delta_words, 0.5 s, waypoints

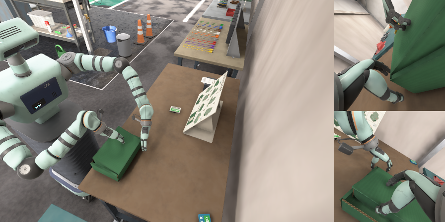R -238 777 532, 6 96 27, 90 6 -44, 56, tips 11 2 104, 18 64 105, 6 77 105. L -96 848 539, 1 98 -21, -5 21 98, 60, tips 13 -3 105, 18 -75 105, 4 -76 105. Base. Camera 1695, 3 72 69, 100 -4 0

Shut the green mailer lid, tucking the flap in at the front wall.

R left 2 down 5 away 1 tipaway 2 tipleft 4 close 14t503528497i499487498m498480499 L right 0t500500500i500500500m500500500
